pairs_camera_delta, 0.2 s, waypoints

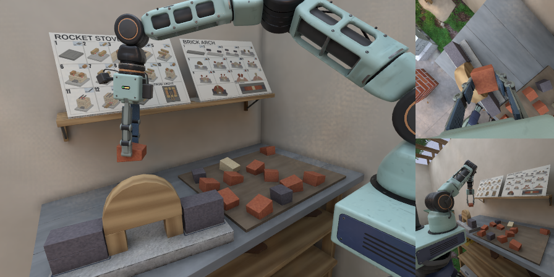R -208 17 590, -10 96 24, -5 -25 97, 55. Base. Camera 1222, -5 -96 -27

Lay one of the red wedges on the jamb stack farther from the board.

position x=-41 y=+21 z=-38 rotation rx=+0.3 ry=-6.0 rz=-0.9 grip=-9 | base forward=+0 left=+0 turn_left=+0.0
